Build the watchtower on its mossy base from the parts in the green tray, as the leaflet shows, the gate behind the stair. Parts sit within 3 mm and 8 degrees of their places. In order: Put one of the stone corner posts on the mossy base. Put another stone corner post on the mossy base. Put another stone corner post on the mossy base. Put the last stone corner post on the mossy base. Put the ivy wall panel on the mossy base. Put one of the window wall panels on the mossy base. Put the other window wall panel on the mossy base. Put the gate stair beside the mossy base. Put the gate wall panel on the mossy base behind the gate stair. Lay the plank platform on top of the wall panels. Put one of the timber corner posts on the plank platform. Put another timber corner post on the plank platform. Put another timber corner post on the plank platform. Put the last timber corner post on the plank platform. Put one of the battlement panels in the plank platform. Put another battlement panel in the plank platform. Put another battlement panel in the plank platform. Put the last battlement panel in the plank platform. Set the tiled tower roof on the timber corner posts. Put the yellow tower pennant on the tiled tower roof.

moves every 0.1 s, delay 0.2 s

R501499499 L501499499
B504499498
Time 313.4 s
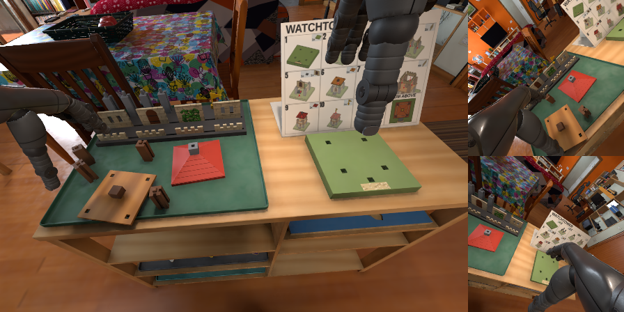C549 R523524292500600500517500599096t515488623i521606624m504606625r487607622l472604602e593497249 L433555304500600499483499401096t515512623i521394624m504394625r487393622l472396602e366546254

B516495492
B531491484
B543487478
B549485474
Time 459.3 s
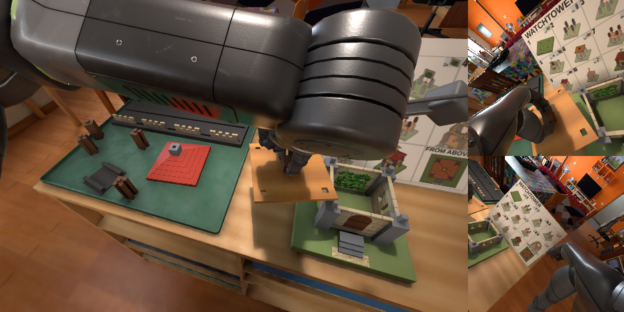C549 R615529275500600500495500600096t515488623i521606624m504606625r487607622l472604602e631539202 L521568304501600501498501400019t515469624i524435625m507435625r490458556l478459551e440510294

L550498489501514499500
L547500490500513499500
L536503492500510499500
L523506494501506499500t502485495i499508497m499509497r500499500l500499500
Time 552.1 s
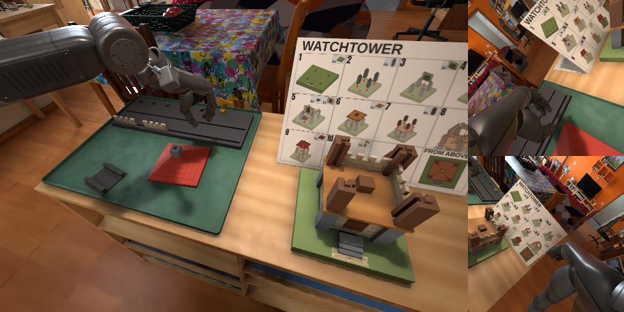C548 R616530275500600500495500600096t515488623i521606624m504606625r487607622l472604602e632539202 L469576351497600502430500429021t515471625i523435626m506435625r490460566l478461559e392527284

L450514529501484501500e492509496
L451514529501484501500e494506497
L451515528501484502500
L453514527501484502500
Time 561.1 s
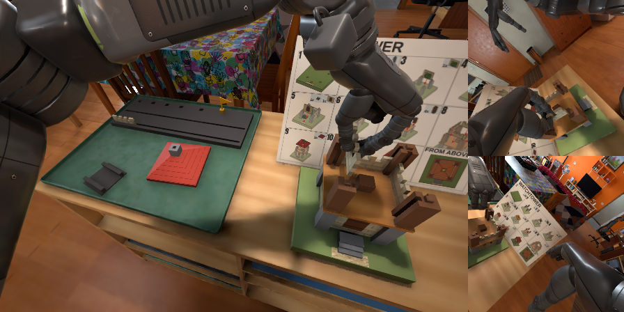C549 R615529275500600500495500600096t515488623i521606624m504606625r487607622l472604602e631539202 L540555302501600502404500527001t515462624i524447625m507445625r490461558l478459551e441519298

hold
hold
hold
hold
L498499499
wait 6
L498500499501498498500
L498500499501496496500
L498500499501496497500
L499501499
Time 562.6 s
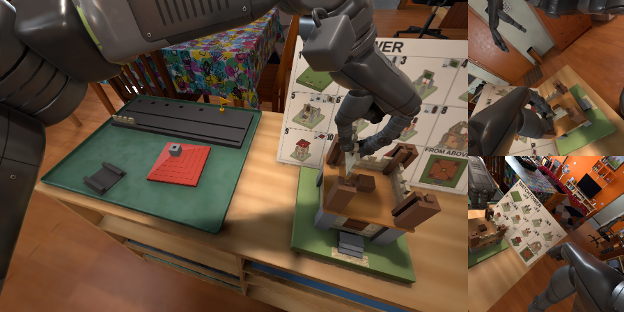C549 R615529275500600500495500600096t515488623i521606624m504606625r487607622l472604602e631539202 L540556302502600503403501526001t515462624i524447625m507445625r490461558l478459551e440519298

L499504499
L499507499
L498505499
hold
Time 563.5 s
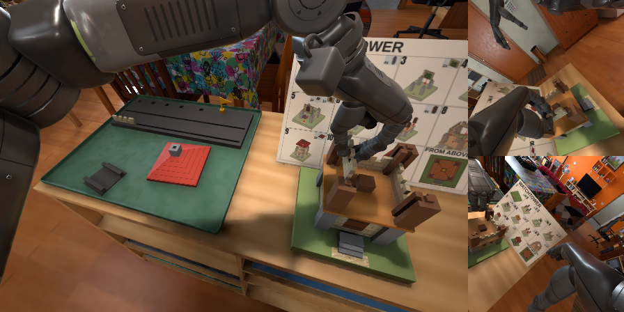C549 R615529275500600500495500600096t515488623i521606624m504606625r487607622l472604602e631539202 L540558302504600504403503523001t515462624i524447625m507445625r490461558l478459551e438520298

L499518499
L499526500
L499526500e500511504
L499523499e500509503
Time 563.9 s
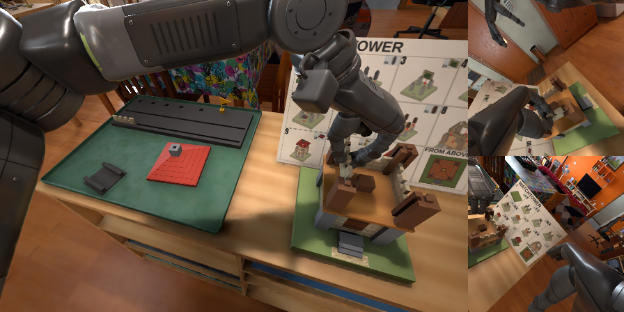C549 R615529275500600500495500600096t515488623i521606624m504606625r487607622l472604602e631539202 L540563302504600504403503523001t515462624i524447625m507445625r490461558l478459551e438522299

L499517499e501506502
L499510499
hold
hold
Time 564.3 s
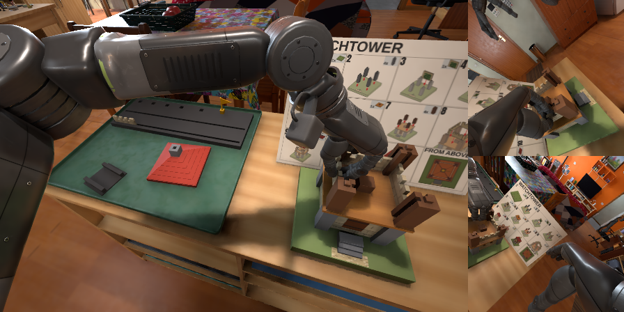C548 R615529275500600500495500600096t515488623i521606624m504606625r487607622l472604602e631539202 L540573302504600504403503523001t515462624i524447625m507445625r490461558l478459551e438526301

hold
L499498499t501491497i499505498m499504498r500501500
Lt500499500i500501500m500501500r500500501
L499497499t500501500i500499500m500499500r500499500
L499497499t500501500i500498500m500498500r500499500
L499497499t500502500i500498500m500498500
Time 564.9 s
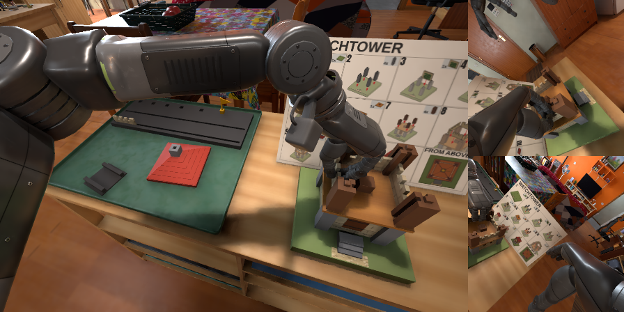C548 R615530275500600500495500600096t515488623i521606624m504606625r487607622l472604602e631539202 L540573302504600504403503523003t515464624i525446626m507445625r490461558l478459551e437526301

L498495500t500502500i500497500m500497500
L496485501t500508500i500491500m500492500r500500502l500500502
L492475503500498500500t500506500i499491500r500499505l500501503
L479470510500494500500l501502506
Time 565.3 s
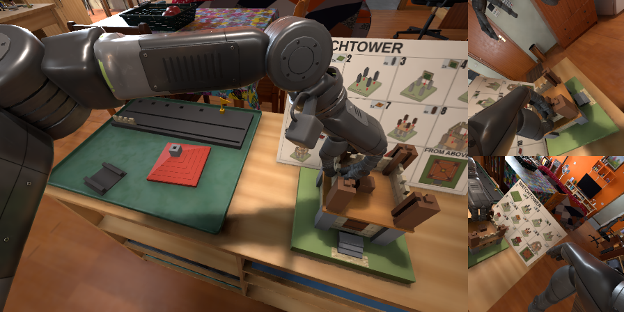C548 R615530275500600500495500600096t515488623i521606624m504606625r487607622l472604602e631539202 L540572302504600503403503523008t515466624i525443625m507442625r490460558l478459551e437526301

L466472519499490500500m499498500r500500503l500501503e471486492
L456485525499487500500r500500502
L452498527500485501500r500500502l500500502
L451507527500485501500r500500502l500500502
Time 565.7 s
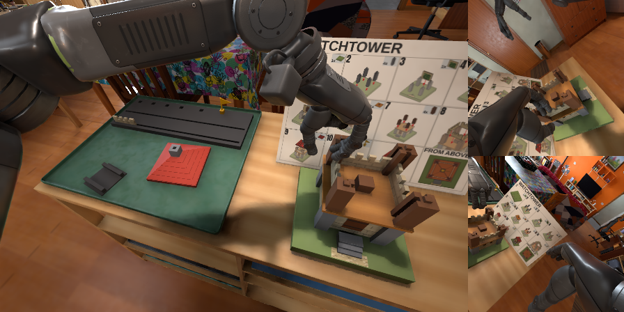C548 R615530275500600500495500600096t515488623i521606624m504606625r487607622l472604602e631539202 L528561309504600503401504510021t515471624i524435626m506435625r490460563l478460556e426521298

L451508528499486501500r500500502e462506491
L451510527499486501500l500500502e464505488
L452509527500486501500l501501502e466506487
L451509527500485501500e468508487
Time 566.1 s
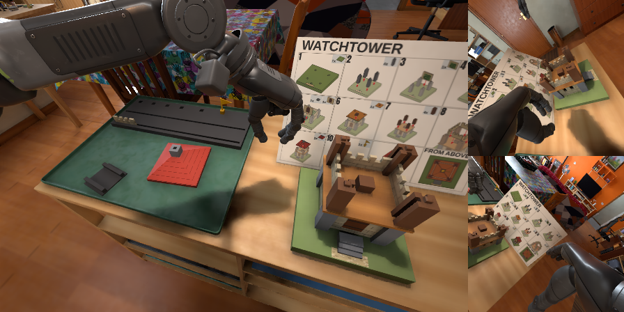C548 R616530275500600500495500600096t515488623i521606624m504606625r487607622l472604602e632539202 L511564320502600503400503492021t515471624i524435626m506435625r490460565l478460558e413523295

L451510528500485501500r500500501e470509487
L451509528500485501500e473508486
L452509527500486501500e476508486
L451509527500485501500e478509487
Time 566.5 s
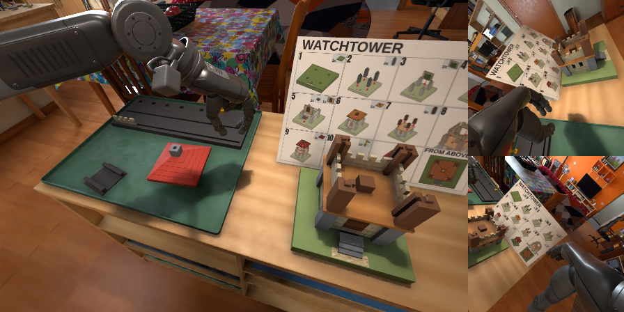C548 R616530275500600500495500600096t515488623i521606624m504606625r487607622l472604602e632539202 L491568331501600503404502471021t515471624i524435626m506435625r490460566l479461559e400526289

L451509528500485501500e480508487
L451509528501485501500e482508488
L452509527501486501500e485508489
L451510527500486501500e487508490
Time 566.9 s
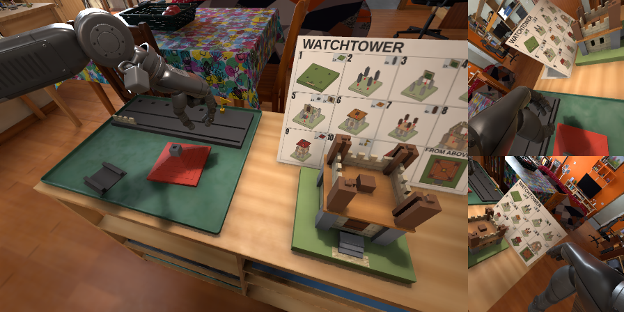C549 R616529275500600500495500600096t515488623i521606624m504606625r487607622l472604602e632539202 L471572342499600503412500452021t515471624i524435626m506435625r490460566l479461560e390529283

L451509528500485501500
L451509528501485501500
L451510527501485501500
L452510527501486501500
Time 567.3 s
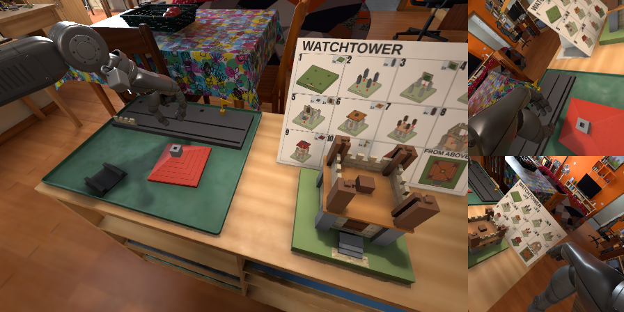C548 R616530275500600500495500600096t515488623i521606624m504606625r487607622l472604602e632539202 L449578356497600502426500433021t515471624i524435626m506435625r490460566l479461560e383534279

L451509528501485501500e498503499
L452509528501485501500e500502500
L452508527501485501500e502503503
L452509527501486501500e504505505
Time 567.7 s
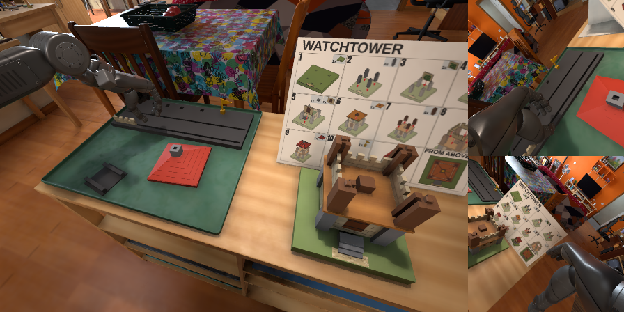C548 R616530275500600500495500600096t515488623i521606624m504606625r487607622l472604602e632539202 L431581366496600502440500420021t515471624i524435626m506435625r490460566l479461560e382536278

L452509527501486501500
L454511526501486501500
L459512524501487501500
L469512518501490501500
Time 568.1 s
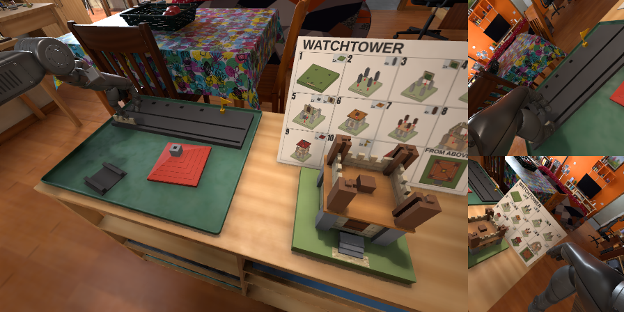C548 R616529275500600500495500600096t515488623i521606624m504606625r487607622l472604602e632539202 L409586379495600502459499409021t515471624i524435626m506435625r490460566l479461560e384538280

L480511512501493501500
L490507505
hold
hold
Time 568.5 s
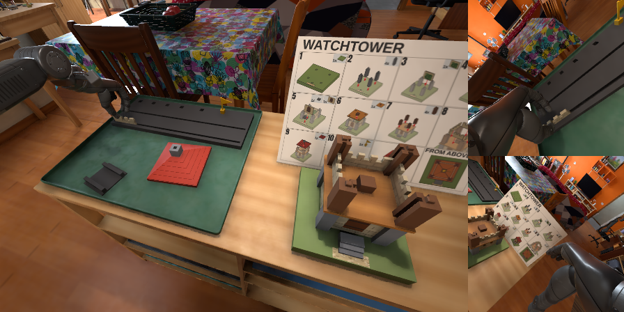C549 R616529275500600500495500600096t515488623i521606624m504606625r487607622l472604602e632539202 L399591384493600502470500405021t515471624i524435626m506435625r490460566l479461560e387541284

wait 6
L501498499
hold
hold
hold
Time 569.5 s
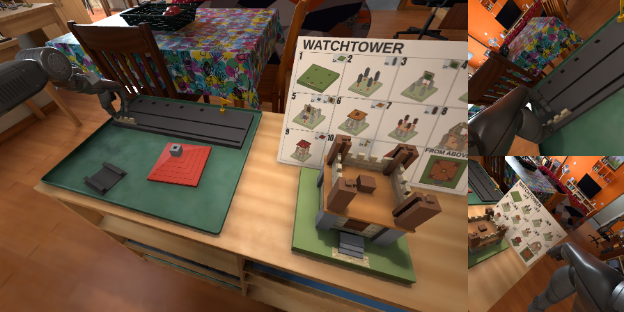C549 R616529275500600500495500600096t515488623i521606624m504606625r487607622l472604602e632539202 L400591385493600502469500405021t515471624i524435626m506435625r490460566l479461560e387541284

L500507499
L501514498
L500517498
L500513499e501503501
L500508499
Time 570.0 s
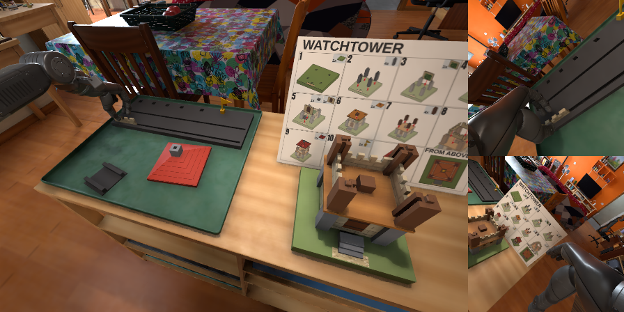C549 R616529275500600500495500600096t515488623i521606624m504606625r487607622l472604602e632539202 L400595384493600502469500405021t515471624i524435626m506435625r490460566l479461560e387543284

hold
hold
hold
hold
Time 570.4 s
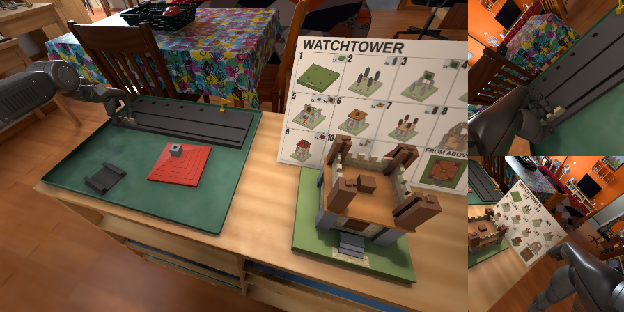C549 R616529275500600500495500600096t515488623i521606624m504606625r487607622l472604602e632539202 L400598384493600502469500405021t515471624i523435625m506435625r490460566l479461560e387543284

Lt500497500i500503500m500503500
Lt500495500i500505500m500505500
Lm500505500
Lt500495500i500506500m500505500
Lt500496500i500506500m500505500
Lt500496500i500506500m500505500
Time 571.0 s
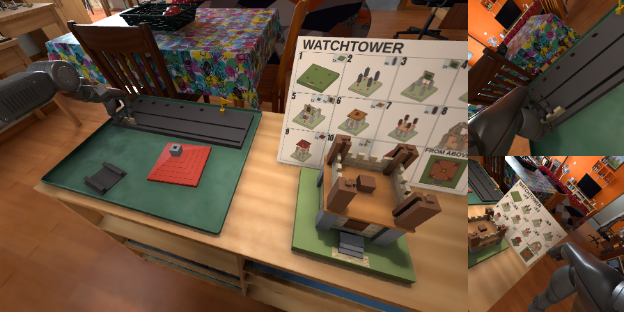C549 R616529275500600500495500600096t515488623i521606624m504606625r487607622l472604602e632539202 L400598384493600502469500405012t515467624i524439626m506440625r490460566l479461560e387543284

Lt500496500i500506500m500505500
Lt500495500i500506500m500505500
Lt500496499i500503499m500502499
Lt501489496i499505497m500504497r500499498l500500498
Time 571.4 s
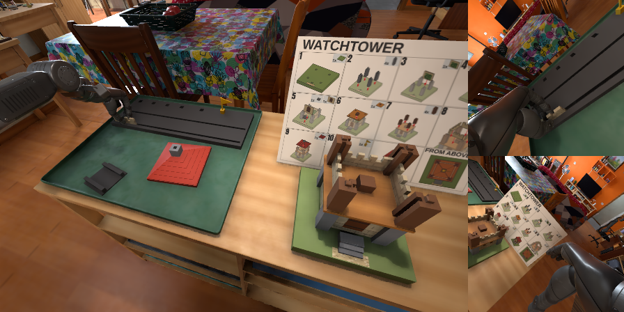C549 R616529275500600500495500600096t515488623i521606624m504606625r487607622l472604602e632539202 L400598384493600502470500405003t515464625i524446626m506445626r490460566l479461560e387543284

Lt502482493i498508496m499507496r500500497
Lt502481492i497509496m499508496l501500497
L499499499t502481493i497510496m499509496r500500497
L499494499t502482493r500500497l501499497
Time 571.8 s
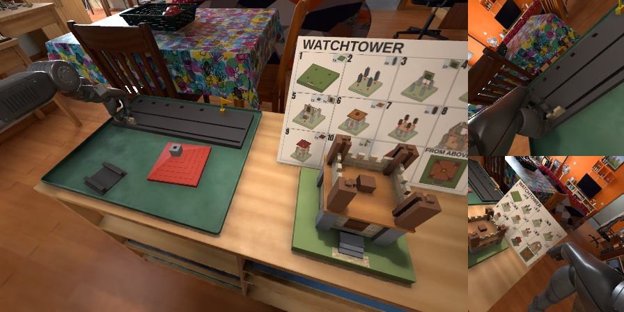C549 R616529275500600500495500600096t515488623i521606624m504606625r487607622l472604602e632539202 L400598384493600502469500405001t515462624i524446626m506445625r491460564l479461558e387543284

L499489499
L500484499r499500497l500500498
L500485499r499500497l500500498
L500490499
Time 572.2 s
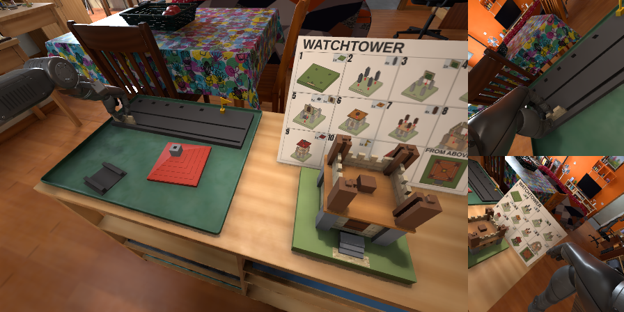C549 R616529275500600500495500600096t515488623i521606624m504606625r487607622l472604602e632539202 L400595384493600502469500405001t515461624i524446626m506446625r491460561l479460555e387542283

Lr500499497l500499498
hold
hold
L512495491r500499499l500499499
L525491483
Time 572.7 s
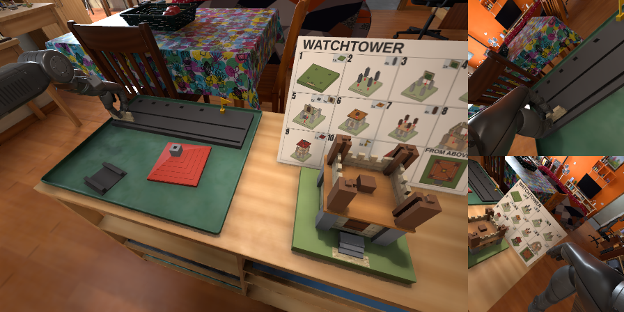C549 R616529275500600500495500600096t515488623i521606624m504606625r487607622l472604602e632539202 L400592384493600502469500405001t515461624i524446626m506446625r490459557l479460552e387541283

L536488475501500500500e488487486
L542487471r500499499e490487487
L545486469e492487488
L546485469e496488492
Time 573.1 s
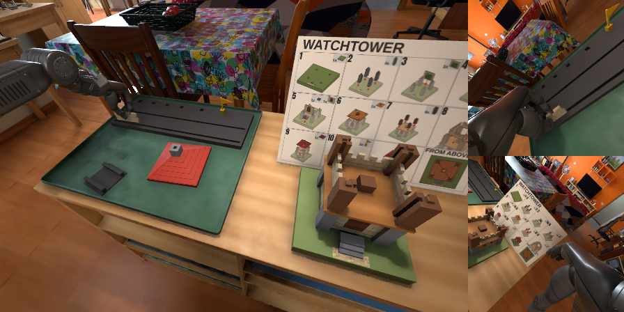C549 R616529275500600500495500600096t515488623i521606624m504606625r487607622l472604602e632539202 L409590379493600503470500405001t515461624i524446626m506446625r490459557l478459551e383538279

L546486469e498490495
L546485469500500499500e501490497
L545486469e504488500
L546486470500501500500e507487503
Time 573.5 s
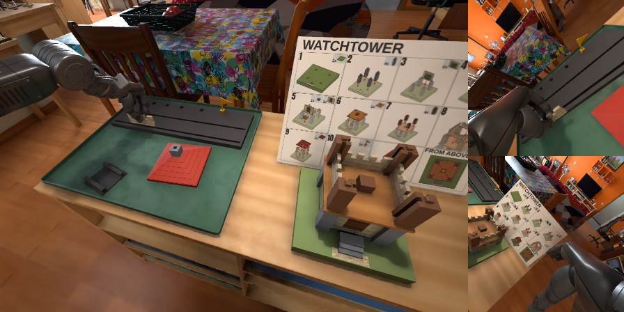C548 R616530275500600500495500600096t515488623i521606624m504606625r487607622l472604602e632539202 L430584365493600503470501405001t515461624i524446626m506446625r490458556l478459551e381532275

L547485470500501500500e510485505
L546485469e513484507
L545486469
L546485469
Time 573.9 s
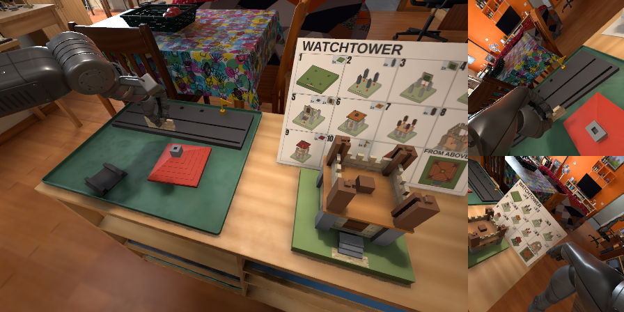C548 R616530275500600500495500600096t515488623i521606624m504606625r487607622l472604602e632539202 L449579353494600504469502405001t515461624i524446626m506446625r490458556l478459551e384527277

L545486469501500499500
L545485470e524480510
L545486469e529478511
L545485469e533477511
